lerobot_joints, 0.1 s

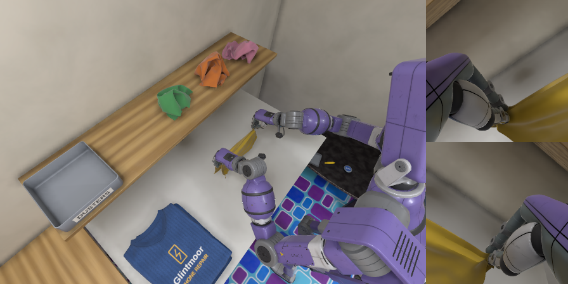R joints 62 36 -44 114 14 -78 51, 572 -137 953, 28 0 -96, 96 -1 28, 0, tips 15 43 123, 22 53 126, 5 40 121, -12 47 122. L joints 50 17 -25 114 3 -82 29, 570 121 952, 28 -1 -96, -96 0 -28, 0, tips 18 -41 125, 22 -52 126, 4 -49 125, -13 -47 122. Torso joints 449. Base. Camera 288 509 1826, 36 -42 -83, -76 -65 0
{"right_j1.pos": 62.1, "right_j2.pos": 36.3, "right_j3.pos": -44.1, "right_j4.pos": 114.4, "right_j5.pos": 13.6, "right_j6.pos": -77.9, "right_j7.pos": 51.0, "right_grip.pos": 0, "right_thumb_x.pos": 14.6, "right_thumb_y.pos": 42.6, "right_thumb_z.pos": 123.0, "right_index_x.pos": 21.8, "right_index_y.pos": 52.5, "right_index_z.pos": 126.2, "right_middle_x.pos": 4.5, "right_middle_y.pos": 40.5, "right_middle_z.pos": 121.2, "right_ring_x.pos": -12.5, "right_ring_y.pos": 46.5, "right_ring_z.pos": 121.9, "left_j1.pos": 49.7, "left_j2.pos": 17.3, "left_j3.pos": -24.6, "left_j4.pos": 114.3, "left_j5.pos": 3.1, "left_j6.pos": -82.1, "left_j7.pos": 29.3, "left_grip.pos": 0, "left_thumb_x.pos": 17.7, "left_thumb_y.pos": -40.9, "left_thumb_z.pos": 124.8, "left_index_x.pos": 21.7, "left_index_y.pos": -52.5, "left_index_z.pos": 126.3, "left_middle_x.pos": 3.5, "left_middle_y.pos": -48.6, "left_middle_z.pos": 124.5, "left_ring_x.pos": -12.9, "left_ring_y.pos": -46.9, "left_ring_z.pos": 121.9, "t1.pos": 448.6, "forward.pos": 0.0, "left.pos": 0.0, "turn_left.pos": 0.0}

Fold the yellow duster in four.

{"right_j1.pos": 58.1, "right_j2.pos": 37.6, "right_j3.pos": -44.6, "right_j4.pos": 117.1, "right_j5.pos": 10.7, "right_j6.pos": -76.9, "right_j7.pos": 52.9, "right_grip.pos": 0, "right_thumb_x.pos": 21.6, "right_thumb_y.pos": 80.0, "right_thumb_z.pos": 99.7, "right_index_x.pos": 18.1, "right_index_y.pos": 24.4, "right_index_z.pos": 111.2, "right_middle_x.pos": 5.6, "right_middle_y.pos": 35.3, "right_middle_z.pos": 117.5, "right_ring_x.pos": -12.5, "right_ring_y.pos": 46.5, "right_ring_z.pos": 121.9, "left_j1.pos": 45.0, "left_j2.pos": 18.3, "left_j3.pos": -25.1, "left_j4.pos": 116.9, "left_j5.pos": 1.2, "left_j6.pos": -80.3, "left_j7.pos": 30.4, "left_grip.pos": 0, "left_thumb_x.pos": 21.5, "left_thumb_y.pos": -85.1, "left_thumb_z.pos": 97.8, "left_index_x.pos": 17.5, "left_index_y.pos": -22.5, "left_index_z.pos": 110.0, "left_middle_x.pos": 5.2, "left_middle_y.pos": -37.4, "left_middle_z.pos": 118.0, "left_ring_x.pos": -12.9, "left_ring_y.pos": -47.4, "left_ring_z.pos": 121.9, "t1.pos": 448.6, "forward.pos": 0.1, "left.pos": 0.1, "turn_left.pos": 0.0}
